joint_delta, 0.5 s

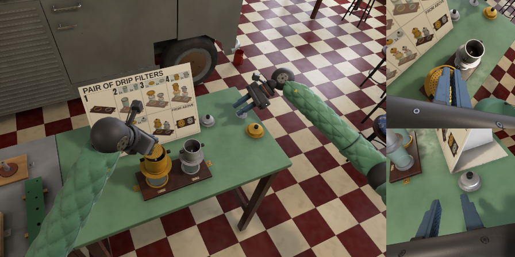R joints 51 29 -42 83 -85 79 -57, 885 -80 116, -4 78 -62, 100 5 0, 32. L joints 32 52 -14 126 -104 86 -2, 689 291 263, 43 -49 -76, -75 -66 0, 5. Torso joints 680. Base. Camera 179 324 945, 60 -19 -78, -23 -97 5

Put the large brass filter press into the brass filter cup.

R557476494307550605307500 L496494491494498493483495 B500500499
